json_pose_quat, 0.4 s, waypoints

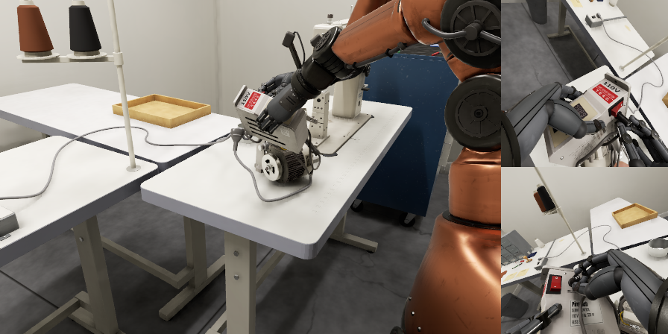R 272 -582 249, 81 46 -37, 42 -89 -20, 5, tips 11 26 104, 22 50 105, 6 39 101, -8 36 47. L 284 -514 233, 0 -90 -44, -71 -31 63, 48, tips 18 -11 104, 15 -73 105, 3 -72 106, -12 -70 102. Camera 524 257 471, -23 -88 -42, -97 25 1
{"right": {"position": [0.272, -0.582, 0.249], "rotation": [0.203, -0.817, -0.126, -0.525], "gripper": 0.005, "thumb": [0.011, 0.026, 0.104], "index": [0.022, 0.050, 0.105], "middle": [0.006, 0.039, 0.101], "ring": [-0.008, 0.036, 0.047]}, "left": {"position": [0.284, -0.514, 0.233], "rotation": [0.489, 0.784, -0.326, 0.201], "gripper": 0.048, "thumb": [0.018, -0.011, 0.104], "index": [0.015, -0.073, 0.105], "middle": [0.003, -0.072, 0.106], "ring": [-0.012, -0.070, 0.102]}}

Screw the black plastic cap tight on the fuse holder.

{"right": {"position": [0.262, -0.589, 0.261], "rotation": [0.197, -0.807, -0.165, -0.531], "gripper": 0.018, "thumb": [0.013, 0.025, 0.104], "index": [0.020, 0.054, 0.105], "middle": [0.005, 0.056, 0.105], "ring": [-0.008, 0.034, 0.054]}, "left": {"position": [0.283, -0.513, 0.236], "rotation": [0.494, 0.781, -0.325, 0.200], "gripper": 0.034, "thumb": [0.021, -0.053, 0.088], "index": [0.017, -0.044, 0.099], "middle": [0.004, -0.054, 0.102], "ring": [-0.011, -0.062, 0.102]}}
